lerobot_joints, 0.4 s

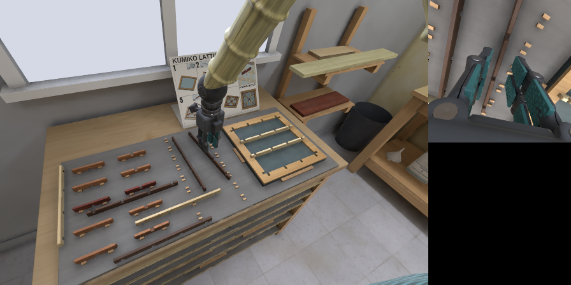R joints 140 -1 5 113 -6 -28 7, 680 -170 85, -1 0 -100, 5 -100 0, 30. Torso joints 649. Base. Camera 268 131 621, 54 -43 -72, -55 -83 8
{"j1.pos": 140.4, "j2.pos": -1.1, "j3.pos": 5.3, "j4.pos": 113.0, "j5.pos": -5.7, "j6.pos": -28.0, "j7.pos": 6.9, "grip.pos": 27, "t1.pos": 649.3, "forward.pos": 0.0, "left.pos": 0.0, "turn_left.pos": 0.0}

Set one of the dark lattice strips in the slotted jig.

{"j1.pos": 139.8, "j2.pos": -1.0, "j3.pos": 5.2, "j4.pos": 112.9, "j5.pos": -5.6, "j6.pos": -27.4, "j7.pos": 7.0, "grip.pos": 27, "t1.pos": 649.2, "forward.pos": 0.0, "left.pos": 0.0, "turn_left.pos": 0.0}
